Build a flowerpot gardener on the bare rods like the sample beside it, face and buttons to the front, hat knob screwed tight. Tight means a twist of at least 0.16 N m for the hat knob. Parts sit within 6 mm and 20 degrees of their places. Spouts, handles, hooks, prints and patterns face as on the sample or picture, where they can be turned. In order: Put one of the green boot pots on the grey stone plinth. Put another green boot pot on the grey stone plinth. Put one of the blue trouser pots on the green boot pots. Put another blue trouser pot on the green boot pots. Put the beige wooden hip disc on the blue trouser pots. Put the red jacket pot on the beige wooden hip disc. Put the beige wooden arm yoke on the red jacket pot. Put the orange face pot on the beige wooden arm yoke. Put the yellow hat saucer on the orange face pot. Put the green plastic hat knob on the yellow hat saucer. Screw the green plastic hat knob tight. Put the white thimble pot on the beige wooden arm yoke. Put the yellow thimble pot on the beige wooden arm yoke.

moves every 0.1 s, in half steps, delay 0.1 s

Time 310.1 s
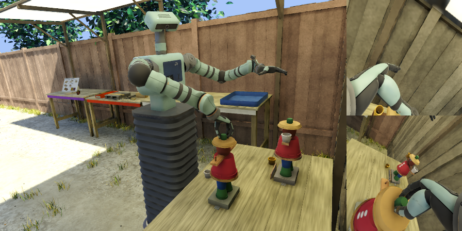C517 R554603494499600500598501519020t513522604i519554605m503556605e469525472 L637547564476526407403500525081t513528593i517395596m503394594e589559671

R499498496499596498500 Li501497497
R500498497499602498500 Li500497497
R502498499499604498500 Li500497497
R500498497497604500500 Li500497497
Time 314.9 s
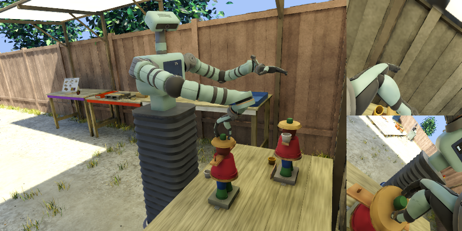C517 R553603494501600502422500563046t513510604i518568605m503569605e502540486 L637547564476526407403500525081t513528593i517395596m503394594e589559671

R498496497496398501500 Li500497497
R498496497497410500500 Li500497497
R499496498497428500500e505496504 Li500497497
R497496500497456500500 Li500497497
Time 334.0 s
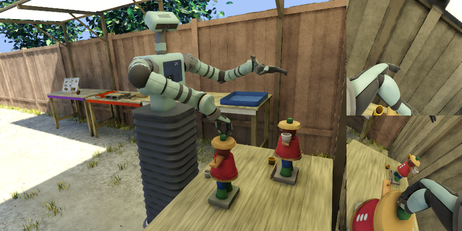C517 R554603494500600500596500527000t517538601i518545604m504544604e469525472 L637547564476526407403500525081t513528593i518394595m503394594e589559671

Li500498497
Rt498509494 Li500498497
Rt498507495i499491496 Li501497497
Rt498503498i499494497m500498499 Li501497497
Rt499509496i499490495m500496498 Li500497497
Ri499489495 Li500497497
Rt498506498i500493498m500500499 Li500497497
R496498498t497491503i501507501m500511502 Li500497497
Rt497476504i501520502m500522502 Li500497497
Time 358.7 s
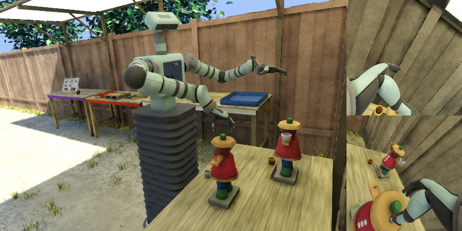C517 R552594497501600504599500486058t513504605i518575605m503575605e463525471 L637547563476526407403500525081t513528593i518395596m503394594e589559671

R466502568530518493500 Li500497497
R464520569531520495500 Li500497497
R466538565530518493500 Li500497497
R468552561530518490500 Li501497497
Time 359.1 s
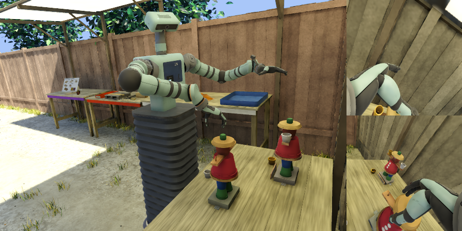C517 R546595510506597522597500474058t513504605i518575605m503575605e459529471 L637547564476526407403500525081t513528593i517394596m503394594e589559671

R470568554529518489500 Li501497497
R473582547526516488500 Li500498497
R477592539523516491500 Li500498497
R481598531520514490500 Li500498497
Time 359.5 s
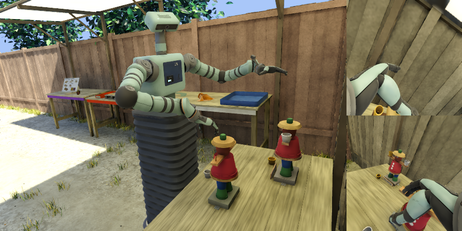C517 R540610523517590541592500461058t513504605i518575605m503575605e452547475 L637547563476526407403500525081t513528593i518394595m503394594e590559671

R485600524517512490500 Li500497497
R489602518514510492500e472582556 Li500497497
R490602517514510492500e476578562 Li500497497
R489602516513510490500e475578571 Li500497497
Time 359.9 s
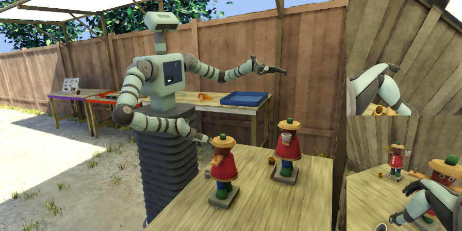C517 R537635529528581552588500452058t513504605i518575605m503575605e443572489 L637547563476526407403501525081t513528593i517395596m503394594e589559671

R489602516511510492500 Li500497497
R489594516511510492500 Li501497497
R490580513510510493500 Li501497497
R493566510508508494500 Li500497497
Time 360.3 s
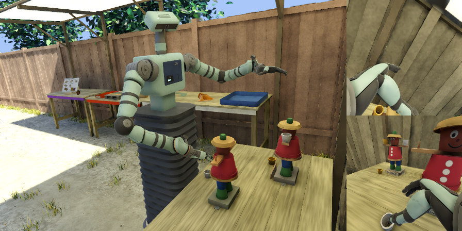C517 R535654532536574557585500447058t513504605i518575605m503575605e439585502 L637547563476526407403500525081t513528593i517394596m503394594e589559671

R495548506505506496500 Li500497497
R495530504503504498500 Li500497497
R497514502 Li500497497
Li500498497
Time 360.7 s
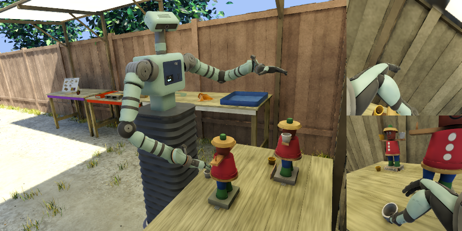C517 R534666534541570559582500443058t513504605i518575605m503575605e439592514 L637547564476526407403500525081t513528593i518394595m503394594e589559671

Li500498497
Li500498497
Li501497497
Li501497497
Li500497497
Li500497497
Li500497497
Li500497497
Li500497497
Li500497497
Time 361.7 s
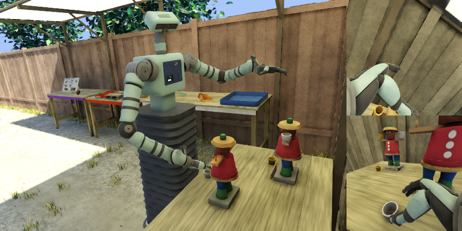C517 R534666534541570559582500443058t513504605i518575605m503575605e439593515 L637547563476526407403500525081t513528593i517394595m503394594e589559671

Li500497497
Li500497497
Li501497497
Li501498497
Li500498497
Li500498497
Li500497497
Li500497497
Li500497497
Li500497497
Li500497497
Li501497497
Li501497497
Li500497497
R500500503 Li500497497
R503506508 Li500497497
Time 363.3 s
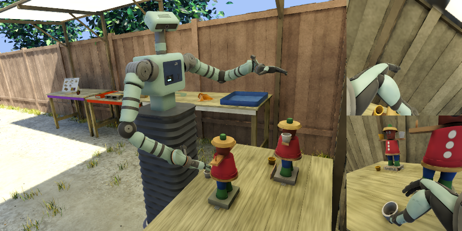C517 R534667534541570559582500443058t513504605i518575605m503575605e439593515 L637547563476526407403500525081t513528593i518394596m503394594e589559671

R508514514 Li500497497
R511526519 Li500498497
R515534524 Li500498497
R515536524 Li500498497
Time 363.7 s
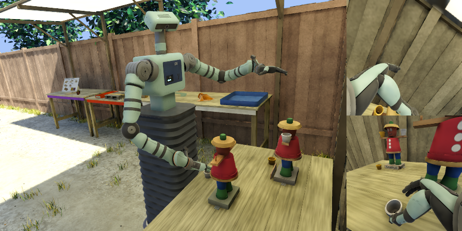C517 R537671538541569559582500443058t513504605i518575605m503575605e442595519 L637547563476526407403500525081t513528593i517394596m503394594e589559671

R511532519 Li500497497
R507524512 Li501497497
R503516508 Li501497497
R500506503 Li500497497
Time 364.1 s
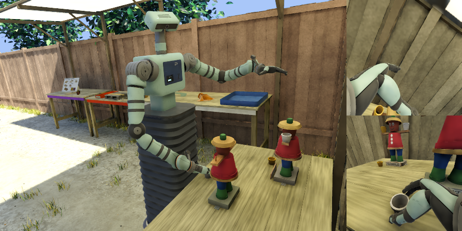C517 R539678541541569559582500443058t513504605i518575605m503575605e449599527 L637547564476526407403500525081t513528593i518395596m503394594e589559671

Li500497497
Li500497497
Li500497497
Li500497497
Li500497497
Li500497497
Li500497497
Li501497497
Li501498497
Li501498497
Li500498497
Li500497497
Li500497497
Li500497497
Li500497497
Li500497497
Li500497497
Li500497497
Li500497497
Li500497497
Li500497497
Li500497497
Li501498497
Li501498497
Li500498497
Li500497497
Li500497497
Li500497497
Li500497497
Li500497497
Li500497497
Li501497497
Li501497497
Li500497497
Rt500504500i500495500m500495500 Li500497497
Li500497497
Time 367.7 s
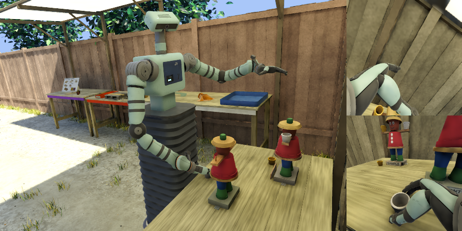C517 R539679541541570559582500443058t513504605i518575605m503575605e449599527 L637547564476526407403500525081t513528593i518394596m503394594e589559671

Ri500495500m500495500 Li500498497
Rt500503500i500495500m500495500 Li500498497
Rt500503500i500495500m500495500 Li500498497
Rt500503500i500495500m500495500 Li500497497
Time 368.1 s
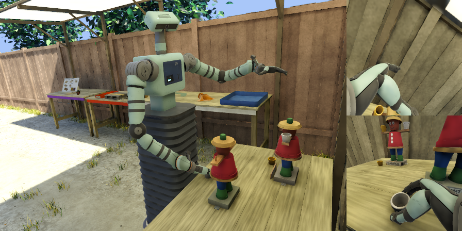C517 R539679541541570559582500443049t513508605i518569605m503569605e449599527 L637547564476526407403500525081t513528593i517395596m503394594e589559671

Rt500504500i500495500m500495500 Li500497497
Rt500504500i500495500m500495500 Li501497497
Rt500504500i500495500m500495500 Li501497497
Rt500505500i500495500m500495500 Li501497497
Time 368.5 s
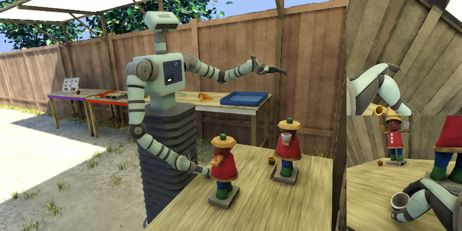C517 R539679541541570559582500443038t513512605i518563605m503563605e449599527 L637547564476526407403500525081t513528593i517395596m503394594e589559671

Rt500500499i500501500m500495500 Li500497497
Rt500502500i500498500m500499500 Li500497497
Rt500507499i500496499m500499499 Li500497497
Rt500512499i500493499m500498499 Li500497497
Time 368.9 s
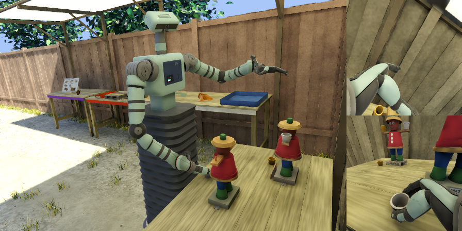C517 R539679541541570559582500443036t513511605i518561606m503559606e449599527 L637547564476526407403500525081t513528593i518394596m503394594e589559671

R497492500t500509499i500495499m500498499 Li500497497
R499482498t501509499i500494499m500497499 Li500497497
R495470494500502500500m500496499 Li500497497
R490454483500506500500t501509499 Li500498497
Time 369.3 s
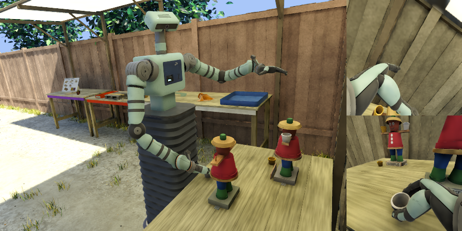C517 R539677541541570559582500443034t513513605i518560605m503560605e448599526 L637547564476526407403500525081t513528593i518394595m503394594e589559671

R481446461500510500500t501510499i499493499 Li500498497
R473442440497514500500t501511498 Li500498497
R468440429497518500500t501512498i499492498m500496499 Li500497497
R468436424498522501500
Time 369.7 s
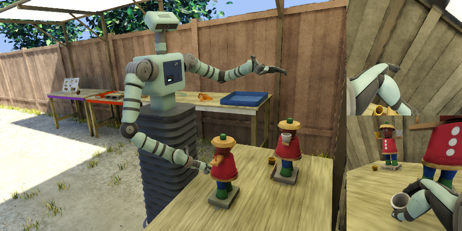C517 R536667533545571555578500437034t513513605i518560606m503559605e439594518 L637547564476526407403500525081t513528593i517395596m503394594e589559671

R470432423498524501500 Li501497497
R474428425498524501500e455462469 Li501497497
R478426427498526501500e460462470 Li500497497
R482422429498528501500 Li500497497
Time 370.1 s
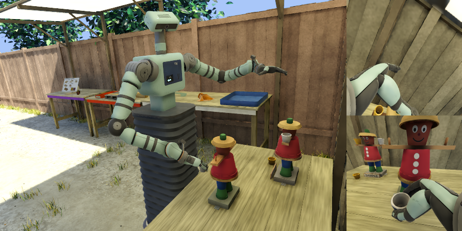C517 R530652516552572546566500425033t513514604i517560605m503559605e427586511 L637547563476526407403500525081t513528593i518395596m503394594e589559671

R484418432497530502500 Li500497497
R487416435497530502500 Li500497497
R490416436498530501500 Li500497497
R492416436498530501500e487476482 Li500497497
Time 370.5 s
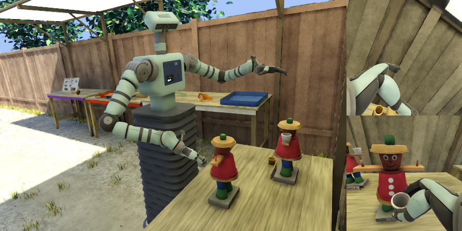C517 R527635500559574532548500412033t513514604i517560605m503559605e420579507 L637547563476526407403500525081t513528593i518394595m503394594e589559671

R494414438498530501500e495478479 Li500498497
R499414438498532501500e503484480 Li500498497
R510420440499530498500 Li501498497
R528430444501528494500 Li501497497
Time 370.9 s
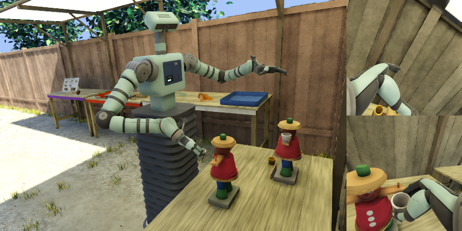C517 R527617485564575517526500403033t513514604i517560605m503559605e419574502 L637547563476526407403500525081t513528593i517395596m503394594e589559671

R545448454501522492500 Li501497497
R556476471500514490500 Li500497497
R549502489500506490500e548528502 Li500497497
R528514497e528518504 Li500497497
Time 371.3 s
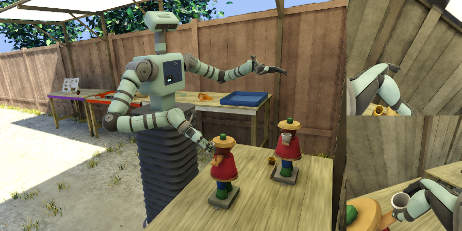C517 R536606475570571507510500401033t513514604i517560605m503559605e429578500 L637547563476526407403500525081t513528593i518395596m503394594e589559671

R507514500499502498500e512510506 Li500497497
R500506503 Li500497497
Li500497497
Li500497497
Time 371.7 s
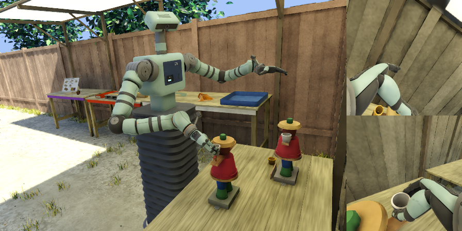C517 R540609475571570506509500400033t513514604i517560605m503559605e432581501 L637547563476526407403501525081t513528593i518394596m503394594e589559671

Li500497497
Li500497497
Li500497497
Li500498497
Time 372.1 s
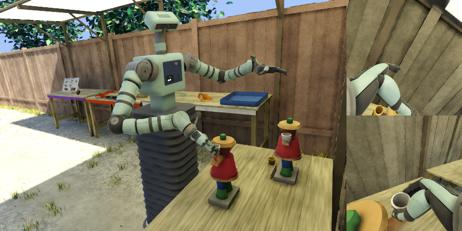C517 R540609474571570506509500400033t513514604i517560605m503559605e433581501 L637547563476526407403500525081t513528593i517394595m503394594e589559671

Li500498497
Li501498497
Li501497497
Li501497497
Li500497497
Li500497497
Rt500511499 Li500497497
Li500497497
Li500497497
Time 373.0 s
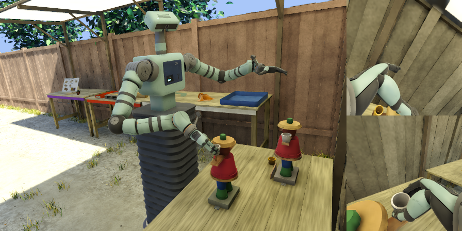C517 R540609474571570506509500400033t513513605i517560605m503559605e432581501 L637547563476526407403500525081t513528593i518394596m503394594e589559671

Li500497497
Li500497497
Li500497497
Li500497497
Li500498497
Li500498497
Li500498497
Li501497497
Li501497497
Li501497497
R499500498 Li500497497
R499502498501500502500 Li500497497
R500502500504500505500 Li500497497
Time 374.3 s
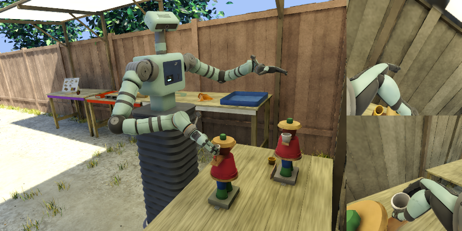C517 R540610474571570506509500400033t512513605i517560605m503559605e433581501 L637547563476526407403500525081t513528593i518395596m503394594e589559671

R500502500504500505500 Li500497497
R500506500502500503500 Li500497497
R500510500 Li500497497
R498516501 Li500497497
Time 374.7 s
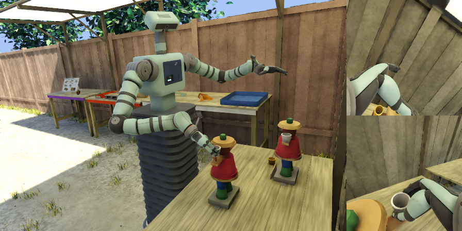C517 R541611474569572508509503400033t512513605i517560605m503559605e434581500 L637547563476526407403500525081t513528593i518394596m503394594e589559671

R496522501 Li500497497
R494522502 Li500498497
R494520502 Li500498497
R496512501 Li500497497
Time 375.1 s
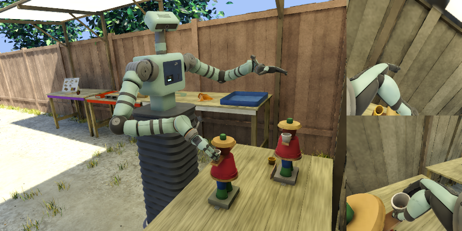C517 R540616474569572508509503400033t512513605i517560605m503559605e434582502 L637547563476526407403500525081t513528593i517394595m503394594e589559671

R498504501 Li501497497
Li501497497
Li500497497
Li500497497
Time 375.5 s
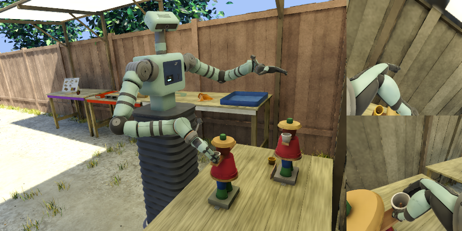C517 R540618474569572508509502400033t512513605i518560605m503559605e434583503 L637547563476526407403500525081t513528593i518395596m503394594e589559671

Li500497497
Li500497497
Li500497497
Li500498497
Li500498497
Li500498497
Li501497497
Li501497497
Li500497497
Rt501512498i500493499 Li500497497
Li500497497
Li500497497
Li500497497
Li500497497
Li500497497
Li501497497
Li501497497
Li500498497
Li500498497
Li500498497
Li500497497
Rt501508499i500495499m500497499 Li500497497
Rt500502500i500499500m500499500 Li500497497
Rt500499500i500501500m500501500 Li500497497
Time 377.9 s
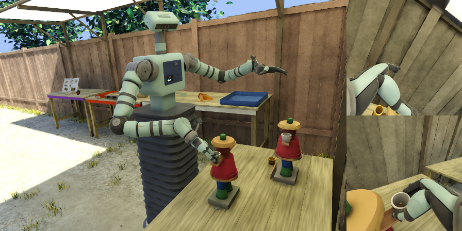C517 R540618474569572508509502400033t513513605i518560605m503559605e434583503 L637547563476526407403500525081t513528593i517395596m503394594e589559671

Rt500499500i500502500m500502500 Li500497497
Rt500498500i500502500m500502500 Li501497497
Rt500498500i500503500m500503500 Li501497497
Rt500494500i500508500m500508500 Li500497497
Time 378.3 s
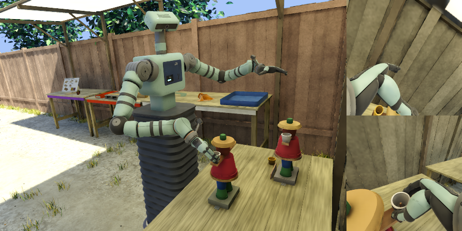C517 R540618474569572508509503400038t513511605i518562606m503562605e434583503 L637547563476526407403500525081t513528593i518394596m503394594e589559671

Rt500492500i500511500m500512500 Li500497497
Rt500495500 Li500497497
Li500497497
Li500498497
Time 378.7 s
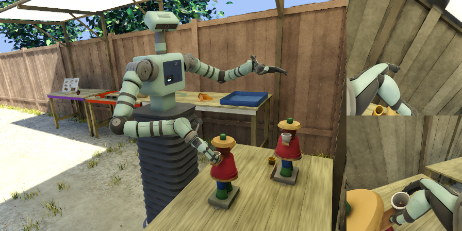C517 R540618474569572508509503400055t512505605i518573606m503573605e434583503 L637547563476526407403500525081t513528593i518394595m503394594e589559671

Li500498497
Li500498497
Li501497497
Li501497497
Li500497497
Li500497497
Li500497497
Li500497497
Li500497497
Li500497497
Li500497497
Li500497497
Li501497497
Li501497497
Li500498497
Li500498497
Li500498497
R496494501 Li500497497
R488486501 Li500497497
R478478501 Li500497497
R467468499e470476490 Li500497497
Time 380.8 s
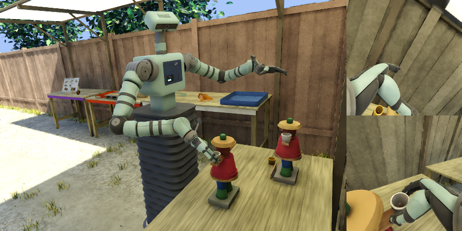C517 R539617474569572508509502400056t512504605i518573606m503574605e433582502 L637547563476526407403500525081t513528593i517395596m503394594e589559671

R456464495499506496500e459476495 Li501497497
R450464492498512491500e455488513 Li501497497
R451470491497516490500e460500527 Li500497497
R464482492497518490500e474510532 Li500497497
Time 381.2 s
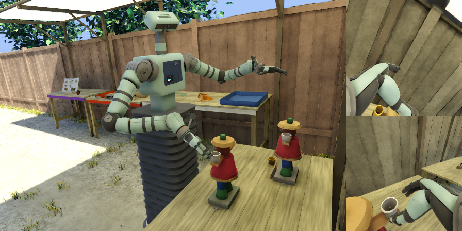C517 R530610473572570504504502400056t512504605i518574606m503574605e424578503 L637547563476526407403500525081t513528593i518394596m503394594e589559671

R475492493497516490500 Li500497497
R485496496497512492500 Li500497497
R492496499 Li500497497
Li500498497
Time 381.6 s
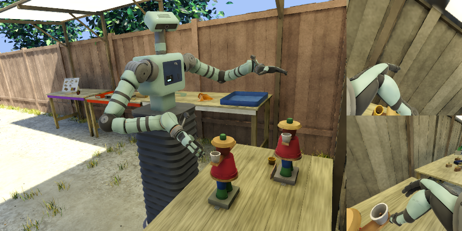C517 R525608471576565495493500400056t512504605i518574606m503574605e420581509 L637547563476526407403500525081t513528593i518394595m503394594e589559671

Li500498497
Li500498497
Li501497497
Li501497497
Li500497497
Li500497497
Li500497497
R498498501e502508509 L498498501i500497497
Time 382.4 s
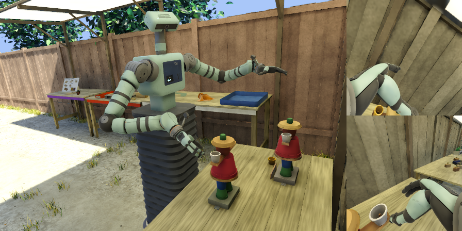C517 R524608470576564494492500400056t512504605i518574606m503574605e420581509 L637547563476526407403500525081t513528593i518395596m503394594e589559671

R498508501e508538534 L498508501i500497497e501506502
R498520501e515566554 L497520502i500497497e502518503
R498534501e520582560 L497534502i500497497e504532505
R498544501e524584559 L498544501i501497497e502540503
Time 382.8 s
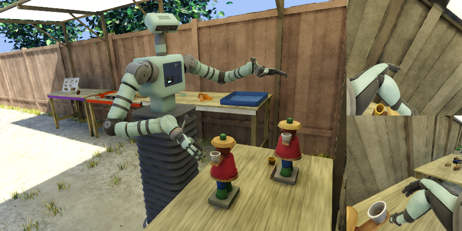C517 R524611470576564494492500400056t512504605i518574606m503574605e421588516 L637551563476526407403500525081t513528593i517394596m503394594e589561671

R498548501e524578552 L500546500i501497497e502542503
R498544501e521568542 L498544501i500498497e502540503
R498540501e519562533 L498538501i500498497e504540502
R497536500e519558529 L498534501i500498497e504538502
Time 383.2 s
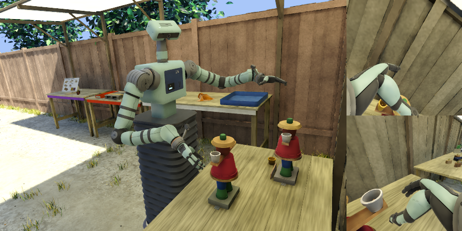C517 R524624470576565494492500400056t512504605i518574606m503574605e427608529 L638563563476526407403500525081t513528593i518395596m503394594e590572672

R497536500500502500500e517556527 L497534500i500497497e504538502
R498538501e519554529 L496538501i500497497e504540502
R498536501e519552526 L497536502i500497497e504538502
R498534501e519550526 L498534501i500497497e505538504
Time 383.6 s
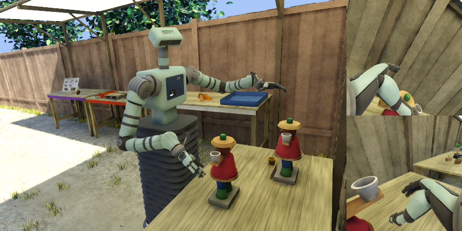C517 R524632470576565494492500400056t512504605i518574606m503574605e430617533 L637571563476526407403500525081t513528593i517395596m503394594e591579672

R498534501e519550526 L497532500500500500500i500497497e507536502
R498534501e522550526 L497532500i501497497e507536502
R497530500e526552528 L497530502i501497497e507536502
R498522501e529550526 L497520502i500497497e508532504
